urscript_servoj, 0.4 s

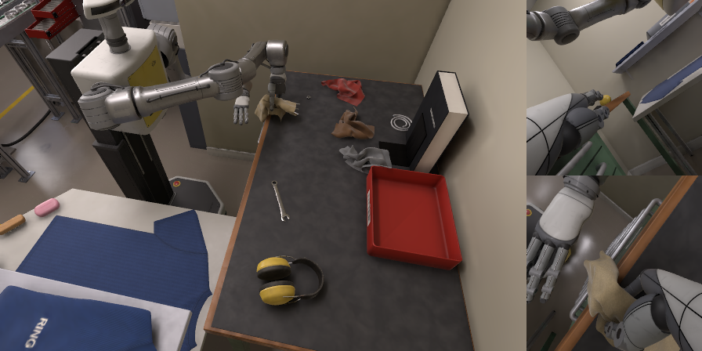R joints 102 -6 -85 62 94 -96 -2, 542 180 982, 5 -82 -57, 7 57 -82, 0, tips 19 50 131, 25 61 135, 7 60 134, -11 60 132. L joints -13 26 7 129 98 -77 -59, 386 190 841, 15 -62 -77, -18 74 -64, 39, tips 31 -105 101, 29 -155 105, 5 -166 110, -19 -157 105. Torso joints 719. Base. Camera 727 -835 1820, -14 61 -78, 98 21 -1
servoj([1.7753, -0.1105, -1.4821, 1.0889, 1.6467, -1.6745, -0.0346]) # right
rq_move(255) # right
set_thumb([0.019, 0.050, 0.131]) # right
set_index([0.025, 0.061, 0.135]) # right
set_middle([0.007, 0.060, 0.134]) # right
set_ring([-0.011, 0.060, 0.132]) # right
servoj([-0.2295, 0.4459, 0.1286, 2.2592, 1.7133, -1.3386, -1.0365]) # left
rq_move(159) # left
set_thumb([0.031, -0.105, 0.101]) # left
set_index([0.029, -0.155, 0.105]) # left
set_middle([0.005, -0.166, 0.110]) # left
set_ring([-0.019, -0.157, 0.105]) # left
set_torso([0.719])
set_base([0.000, 0.000, 0.0000])

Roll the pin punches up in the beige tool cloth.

servoj([1.7706, -0.1154, -1.5165, 1.0965, 1.6414, -1.6389, -0.0200]) # right
set_thumb([0.019, 0.061, 0.126]) # right
set_index([0.023, 0.051, 0.131]) # right
set_middle([0.007, 0.057, 0.132]) # right
set_ring([-0.011, 0.056, 0.130]) # right
servoj([-0.2269, 0.4367, 0.1357, 2.2637, 1.7091, -1.3491, -1.0286]) # left
rq_move(158) # left
set_thumb([0.031, -0.104, 0.101]) # left
set_index([0.029, -0.155, 0.104]) # left
set_ring([-0.019, -0.157, 0.104]) # left
set_torso([0.717])
